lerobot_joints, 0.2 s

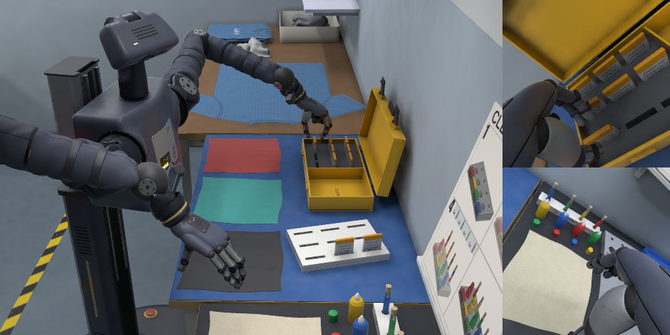R joints 30 134 -32 134 106 -35 25, 367 -395 211, 0 0 -100, 100 0 0, 96, tips 15 -12 123, 21 106 124, 4 106 125, -13 107 122, -28 104 102. L joints 46 105 -59 116 68 -44 40, 432 517 87, 1 4 -100, -97 -24 -2, 29, tips 15 -25 125, 24 -68 126, 6 -69 125, -10 -40 66, -21 -39 60. Torso joints 584. Base. Camera 681 -1268 946, -22 85 -48, 97 25 -1
{"right_j1.pos": 30.2, "right_j2.pos": 133.8, "right_j3.pos": -31.7, "right_j4.pos": 134.3, "right_j5.pos": 106.1, "right_j6.pos": -34.7, "right_j7.pos": 25.4, "right_grip.pos": 100, "right_thumb_x.pos": 14.9, "right_thumb_y.pos": -12.0, "right_thumb_z.pos": 123.1, "right_index_x.pos": 21.1, "right_index_y.pos": 105.6, "right_index_z.pos": 124.2, "right_middle_x.pos": 3.9, "right_middle_y.pos": 106.3, "right_middle_z.pos": 125.3, "right_ring_x.pos": -12.5, "right_ring_y.pos": 106.7, "right_ring_z.pos": 121.6, "right_little_x.pos": -28.2, "right_little_y.pos": 104.4, "right_little_z.pos": 102.2, "left_j1.pos": 45.7, "left_j2.pos": 105.0, "left_j3.pos": -58.5, "left_j4.pos": 115.8, "left_j5.pos": 68.0, "left_j6.pos": -43.6, "left_j7.pos": 40.4, "left_grip.pos": 30, "left_thumb_x.pos": 15.0, "left_thumb_y.pos": -25.0, "left_thumb_z.pos": 124.9, "left_index_x.pos": 23.7, "left_index_y.pos": -68.2, "left_index_z.pos": 125.8, "left_middle_x.pos": 6.2, "left_middle_y.pos": -68.8, "left_middle_z.pos": 125.0, "left_ring_x.pos": -10.1, "left_ring_y.pos": -39.9, "left_ring_z.pos": 65.8, "left_little_x.pos": -21.3, "left_little_y.pos": -39.2, "left_little_z.pos": 59.7, "t1.pos": 584.0, "forward.pos": 0.0, "left.pos": 0.0, "turn_left.pos": 0.0}

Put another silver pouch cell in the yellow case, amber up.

{"right_j1.pos": 30.0, "right_j2.pos": 133.8, "right_j3.pos": -31.6, "right_j4.pos": 134.3, "right_j5.pos": 106.1, "right_j6.pos": -34.7, "right_j7.pos": 25.4, "right_grip.pos": 100, "right_thumb_x.pos": 14.9, "right_thumb_y.pos": -12.0, "right_thumb_z.pos": 123.1, "right_index_x.pos": 21.1, "right_index_y.pos": 105.6, "right_index_z.pos": 124.3, "right_middle_x.pos": 3.9, "right_middle_y.pos": 106.3, "right_middle_z.pos": 125.3, "right_ring_x.pos": -12.6, "right_ring_y.pos": 106.7, "right_ring_z.pos": 121.6, "right_little_x.pos": -28.2, "right_little_y.pos": 104.3, "right_little_z.pos": 102.2, "left_j1.pos": 46.9, "left_j2.pos": 104.5, "left_j3.pos": -53.8, "left_j4.pos": 117.0, "left_j5.pos": 72.3, "left_j6.pos": -48.2, "left_j7.pos": 36.5, "left_grip.pos": 30, "left_thumb_x.pos": 15.1, "left_thumb_y.pos": -24.9, "left_thumb_z.pos": 124.9, "left_index_x.pos": 23.7, "left_index_y.pos": -68.3, "left_index_z.pos": 125.8, "left_middle_x.pos": 6.2, "left_middle_y.pos": -68.9, "left_middle_z.pos": 124.9, "left_ring_x.pos": -10.1, "left_ring_y.pos": -40.0, "left_ring_z.pos": 65.1, "left_little_x.pos": -21.0, "left_little_y.pos": -39.2, "left_little_z.pos": 59.7, "t1.pos": 583.9, "forward.pos": 0.0, "left.pos": 0.0, "turn_left.pos": 0.0}
